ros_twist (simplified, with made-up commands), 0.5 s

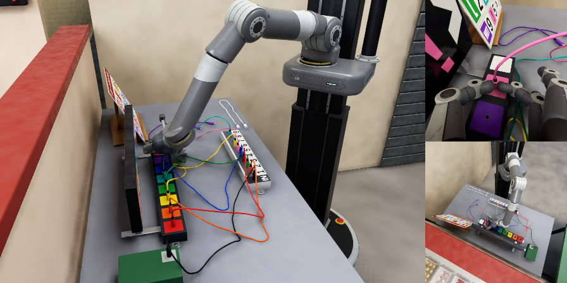R 477 -447 851, -40 -68 -61, -84 54 -6, 4, tips 0 -16 159, 30 94 176, 0 12 160, -30 95 176. Base. Camera 1370 366 1535, -74 -47 -48, -53 85 -1

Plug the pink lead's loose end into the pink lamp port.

twist: {linear: {x: 0.000, y: 0.001, z: 0.001}, angular: {x: 0.00, y: 0.00, z: 0.00}}
gripper: {position: 0.012}
thumb: {thumb_x: 0.000, thumb_y: -0.049, thumb_z: 0.027}
index: {index_x: 0.000, index_y: 0.002, index_z: -0.001}
middle: {middle_x: 0.000, middle_y: 0.069, middle_z: 0.045}
ring: {ring_x: 0.000, ring_y: 0.002, ring_z: -0.001}
cmd_vel: {linear: {x: 0.000, y: 0.000}, angular: {z: 0.000}}
